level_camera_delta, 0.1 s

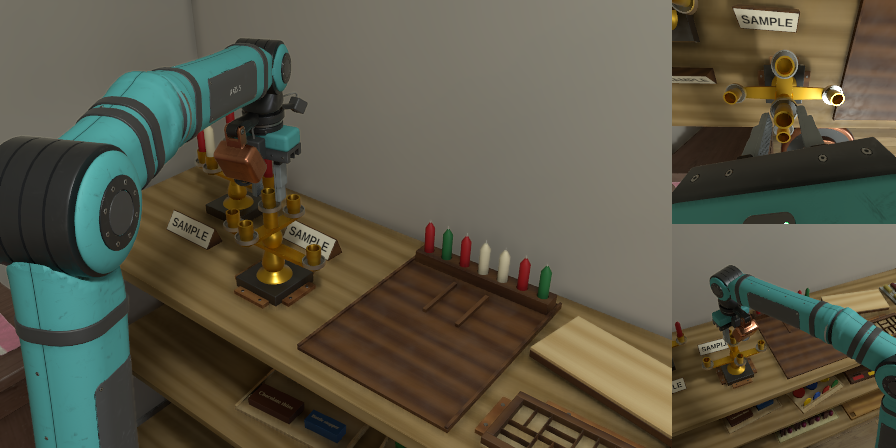R -126 585 1104, 0 100 0, 90 0 -44, 35. Camera 782, -1 51 86, 100 2 0

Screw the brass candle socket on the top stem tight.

R500500500500511500500
